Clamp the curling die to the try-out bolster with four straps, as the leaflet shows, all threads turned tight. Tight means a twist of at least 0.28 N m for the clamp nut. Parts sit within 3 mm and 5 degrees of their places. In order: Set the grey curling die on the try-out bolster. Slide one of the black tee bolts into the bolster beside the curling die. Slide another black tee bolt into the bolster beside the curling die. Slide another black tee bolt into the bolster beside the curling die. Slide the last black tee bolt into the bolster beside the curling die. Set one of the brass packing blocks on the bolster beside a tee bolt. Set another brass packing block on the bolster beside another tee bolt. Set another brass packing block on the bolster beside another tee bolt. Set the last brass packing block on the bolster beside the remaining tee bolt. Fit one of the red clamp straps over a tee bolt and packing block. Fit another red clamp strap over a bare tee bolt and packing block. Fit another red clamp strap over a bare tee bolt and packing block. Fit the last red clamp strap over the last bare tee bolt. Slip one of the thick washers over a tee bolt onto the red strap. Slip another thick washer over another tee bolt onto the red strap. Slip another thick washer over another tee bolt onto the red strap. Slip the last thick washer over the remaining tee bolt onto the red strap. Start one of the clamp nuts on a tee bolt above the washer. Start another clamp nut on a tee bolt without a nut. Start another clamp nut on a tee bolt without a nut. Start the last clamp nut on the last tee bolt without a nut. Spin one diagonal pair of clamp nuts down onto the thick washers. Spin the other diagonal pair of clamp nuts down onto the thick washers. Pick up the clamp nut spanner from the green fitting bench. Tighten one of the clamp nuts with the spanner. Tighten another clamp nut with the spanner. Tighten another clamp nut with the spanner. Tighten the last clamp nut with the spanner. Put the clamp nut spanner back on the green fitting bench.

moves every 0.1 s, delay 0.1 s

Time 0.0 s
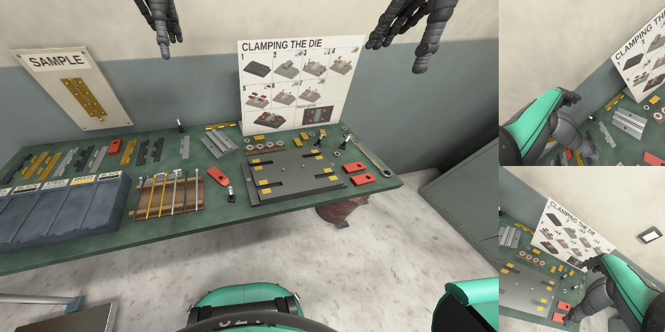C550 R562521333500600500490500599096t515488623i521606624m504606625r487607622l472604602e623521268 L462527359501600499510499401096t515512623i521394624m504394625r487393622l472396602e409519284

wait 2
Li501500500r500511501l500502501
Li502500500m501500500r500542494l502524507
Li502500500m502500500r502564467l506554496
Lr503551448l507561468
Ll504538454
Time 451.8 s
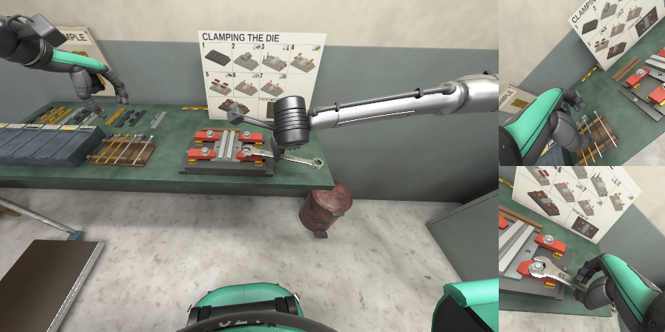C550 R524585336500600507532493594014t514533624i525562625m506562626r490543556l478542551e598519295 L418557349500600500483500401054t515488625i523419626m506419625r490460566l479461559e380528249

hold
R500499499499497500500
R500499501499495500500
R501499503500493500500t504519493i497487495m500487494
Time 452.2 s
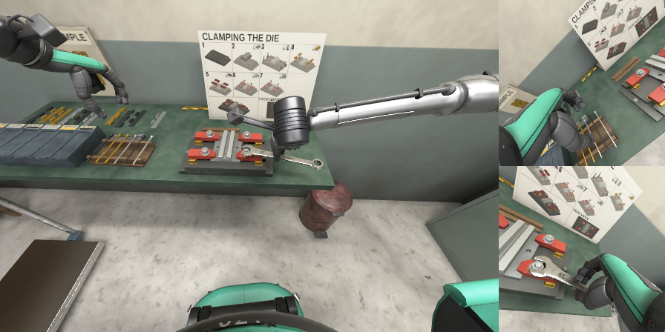C550 R524585336500600507530494595014t514532624i525562625m506562626r490543556l478542551e598519295 L418557349500600500483500401054t515488625i523419626m506419625r490460566l479461559e380528249

R502499505500492500500
R505499504
R509499502500498500500t503523492
R514498501t503526490i498487495m499488494e512497490
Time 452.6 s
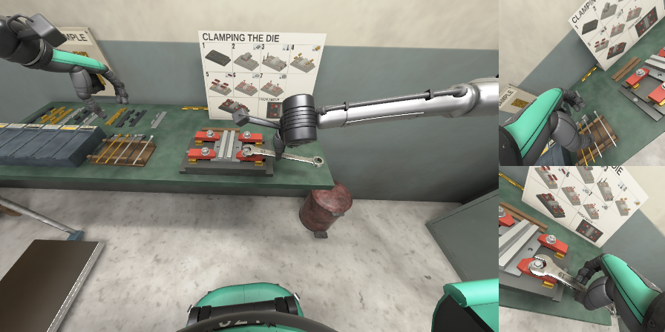C550 R525585338499600507522494597014t515531624i524560625m507560625r490543556l478542551e602519293 L418557349500600500483500401054t515488625i523419626m506419625r490460566l479461559e380528249

R518498500
R516498500
R511499500
R505499500
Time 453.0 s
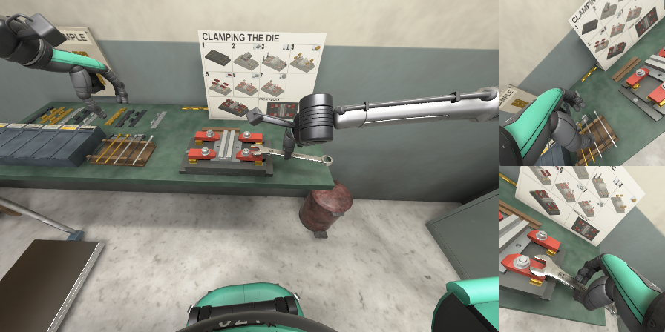C550 R531584338499600507522493597014t515531624i524560625m507560625r490543556l478542551e607519288 L418557349500600500483500401054t515488625i523419626m506419625r490460566l479461559e380528249

hold
hold
R501495500
R502491501500502500500t502525491i498488496
R506490504500508500500
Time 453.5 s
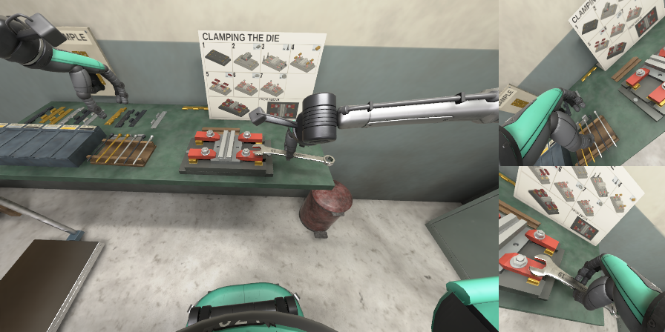C550 R532584338499600507522493597014t515531624i524560625m507560625r490543556l478542551e608519287 L418557349500600500483500401054t515488625i523419626m506419625r490460566l479461559e380528249

R510492509500515500500
R518499516501525501500
R524507522501534501500t502523492i498489496m499489495e486502513
R528513526501539501500t502522492e482505516
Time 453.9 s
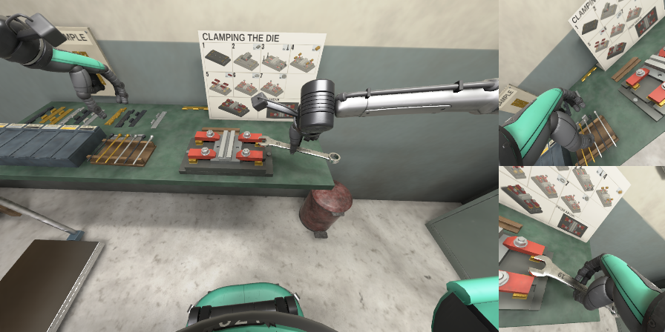C550 R537581342500600507542493590014t515531624i524560625m507560625r490543556l478542551e606519289 L418557349500600500483500401054t515488625i523419626m506419625r490460566l479461559e380528249

R529515527501541501500m499490495e480508517
R530516527502543501500e478508517
R530517526502542501500
R527519524502538500500
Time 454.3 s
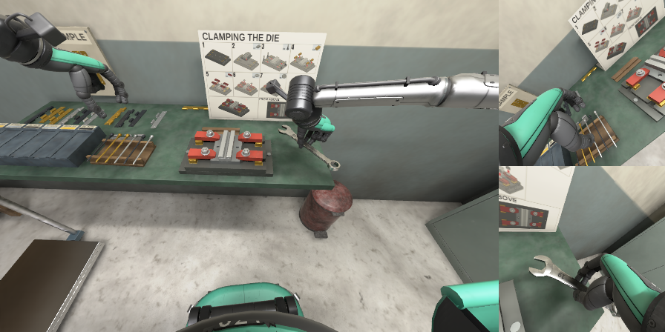C550 R549588354502600508586494551014t515531624i524560625m507561625r490543556l478542551e598522295 L418557349500600500483500401054t515488625i523419626m506419625r490460566l479461559e380528249

R523523521501533500500
R516523515501523500500
R510520509501514500500t502523492m499489495
R505515504501507500500
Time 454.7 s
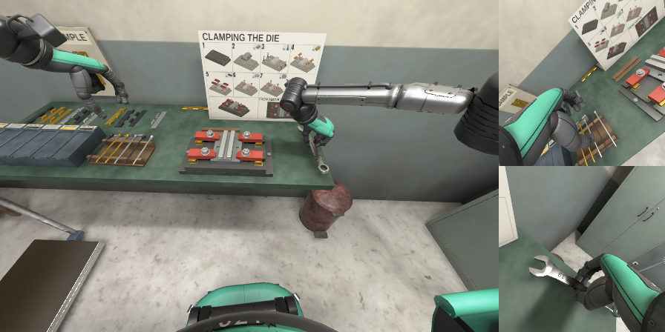C550 R558597363505600508600495506014t515531624i524560625m507560625r490543556l478542551e590529301 L418557349500600500483500401054t515488625i523419626m506419625r490460566l479461559e380528249

R502510501
R500505500
R500502500
hold
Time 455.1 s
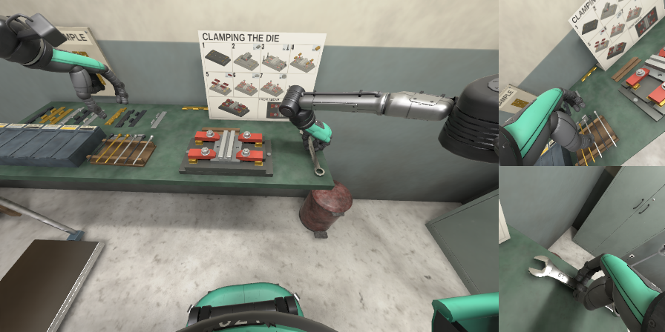C550 R559602364505600509600495500014t515531624i524560625m507560625r490543556l478542551e589532302 L418557349500600500483500401054t515488625i523419626m506419625r490460566l479461559e380528249

R500500499
hold
hold
Rt502517494i498492497m499492496
R500499500t501506499i499497499m500497499
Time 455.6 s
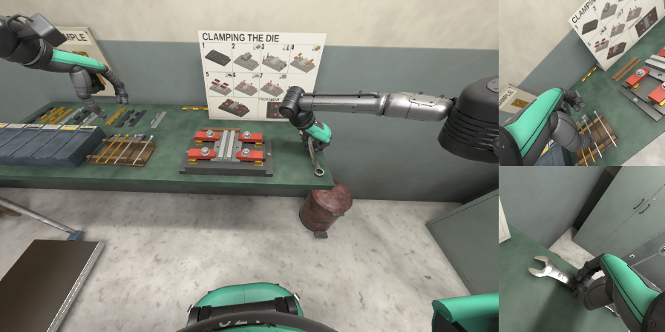C550 R559602364505599509600495500014t515531624i524560625m507561625r490543556l478542551e589532302 L418557349500600500483500401054t515488625i523419626m506419625r490460566l479461559e380528249

Rt500499500i500501500m500501500
Rt500499500m500501500
R500499500t500498500i500502500m500502500
Rt500498500i500502500m500502500
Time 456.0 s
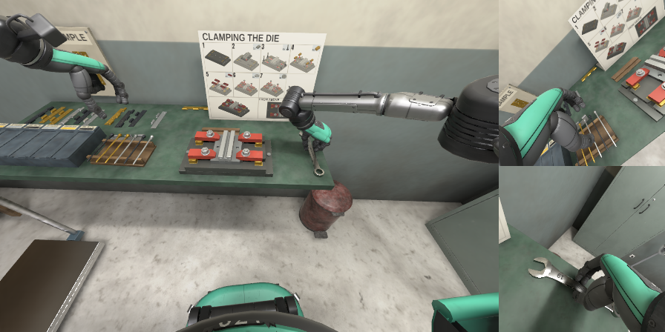C550 R559602364505599509600495500017t515529624i524562625m506562625r490543556l478542551e589532302 L418557349500600500483500401054t515488625i523419626m506419625r490460566l479461559e380528249

R500497499t500495500i500506500m500506500r500499501l500499501
R500494499t500492500i500509500m500509500r500499502
R500485500t500494500r500498506l501498505e501490499
R500476500r500499504l501499504
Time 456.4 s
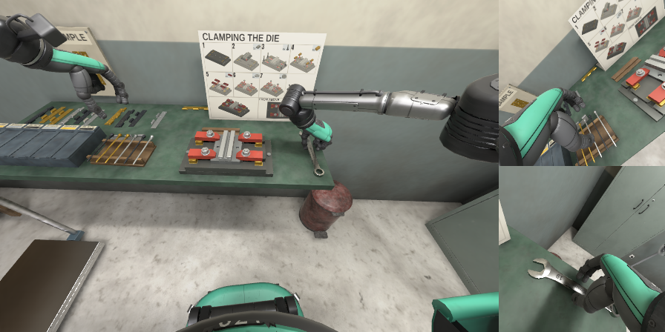C550 R559601364505599509600495500031t515523625i524569625m506569625r490542557l478541552e589531302 L418557349500600500483500401054t515488625i523419626m506419625r490460566l479461559e380528249

R500466500
R500460499r500500502l501499503
R500458500e503480496
R500461500r500500502l500499503e499473496
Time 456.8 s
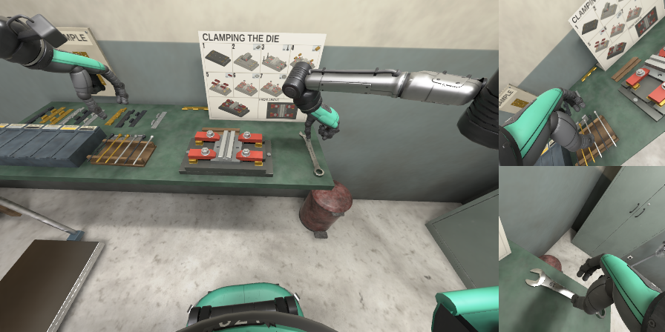C550 R559586364505599509600495500035t515521624i524572625m507572625r490541562l479539557e590526301 L418557349500600500483500401054t515488625i523419626m506419625r490460566l479461559e380528249

R500471500r500500502e498476496
R500481500r500500502e498483497
R500492499r500500502l500501501
Rr500500502
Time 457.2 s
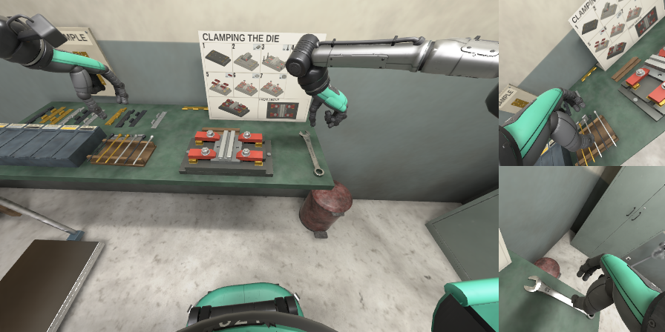C550 R560575364505599509600495500036t515521625i524572625m507572625r490541564l478539559e590516299 L418557349500600500483500401054t515488625i523419626m506419625r490460566l479461559e380528249

hold
hold
R500500500
hold
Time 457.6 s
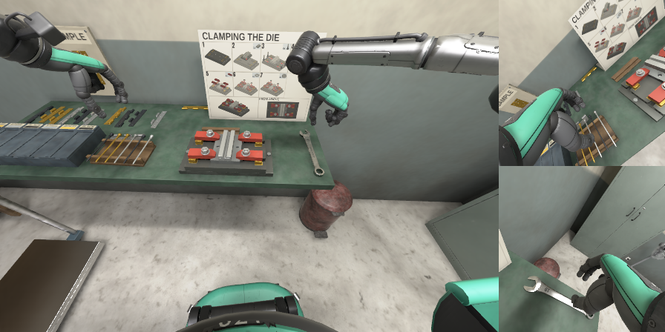C550 R560575363505599509600495500036t515521625i524572625m507572625r490541566l478539559e590516299 L418556349500600500483500401054t515488625i523419626m506419625r490460566l479461559e380528249

hold
hold
hold
hold
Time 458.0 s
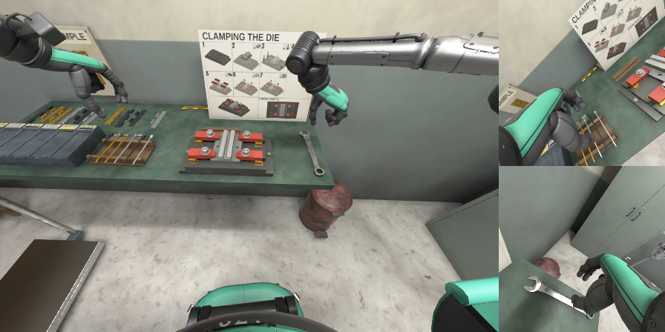C550 R560575364505599509600495500036t515521625i524572625m506572625r490541566l478539559e590516299 L418556349500600500483500401054t515488625i523419626m506419625r490460566l479461559e380528249

done
